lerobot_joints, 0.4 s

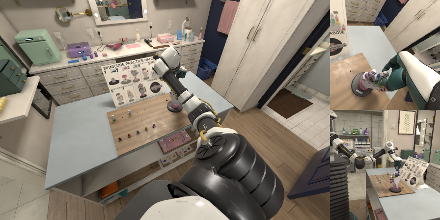R joints 31 46 85 6 -104 63, 447 -612 232, -1 0 -100, 16 -99 0, 6, tips 16 32 124, 16 60 125, 7 45 63, -11 43 55, -22 42 50. Torso joints 375. Base. Head -48 46. Camera 55 -66 677, 45 -51 -73, -74 -67 1
{"j1.pos": 31.2, "j2.pos": 45.5, "j3.pos": 85.0, "j4.pos": 6.1, "j5.pos": -103.6, "j6.pos": 63.3, "grip.pos": 6, "thumb_x.pos": 16.3, "thumb_y.pos": 31.7, "thumb_z.pos": 123.8, "index_x.pos": 16.3, "index_y.pos": 59.8, "index_z.pos": 125.0, "middle_x.pos": 6.7, "middle_y.pos": 44.9, "middle_z.pos": 62.8, "ring_x.pos": -10.5, "ring_y.pos": 42.8, "ring_z.pos": 55.5, "little_x.pos": -22.3, "little_y.pos": 41.9, "little_z.pos": 50.4, "t1.pos": 375.4, "forward.pos": 0.0, "left.pos": 0.0, "turn_left.pos": 0.0, "pan.pos": -47.9, "tilt.pos": 45.8}

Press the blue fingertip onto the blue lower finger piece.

{"j1.pos": 30.6, "j2.pos": 44.6, "j3.pos": 84.2, "j4.pos": 4.5, "j5.pos": -102.7, "j6.pos": 63.4, "grip.pos": 0, "thumb_x.pos": 17.4, "thumb_y.pos": 42.9, "thumb_z.pos": 120.7, "index_x.pos": 17.8, "index_y.pos": 48.8, "index_z.pos": 121.1, "middle_x.pos": 6.6, "middle_y.pos": 44.9, "middle_z.pos": 62.4, "ring_x.pos": -10.8, "ring_y.pos": 43.0, "ring_z.pos": 55.3, "little_x.pos": -21.8, "little_y.pos": 41.9, "little_z.pos": 50.8, "t1.pos": 375.4, "forward.pos": 0.1, "left.pos": 0.1, "turn_left.pos": 0.0, "pan.pos": -47.7, "tilt.pos": 45.8}
